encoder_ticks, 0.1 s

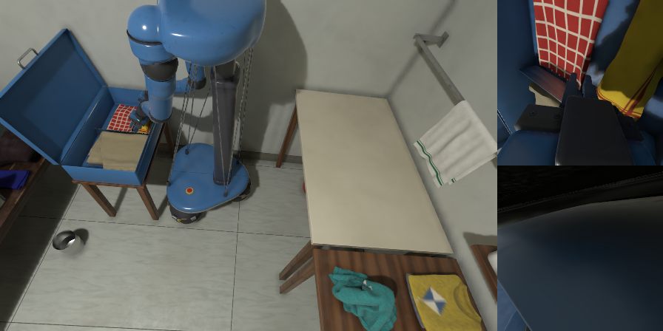R joints 19 -12 82 16 -37 63, 439 -297 44, 57 -1 -82, -82 2 -57, 14. L joints -55 18 46 -37 -48 -15, 446 -129 45, 57 -2 -82, -82 2 -57, 14. Torso joints 570. Base. Camera -172 939 1215, -7 -58 -81, -99 -2 10
2260,1908,2982,2232,1623,2760,14,1423,2251,2576,1622,1499,1878,14,570,0,0,2048

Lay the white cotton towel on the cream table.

2263,1900,3016,2224,1586,2771,14,1421,2233,2628,1645,1466,1848,14,570,0,0,2048
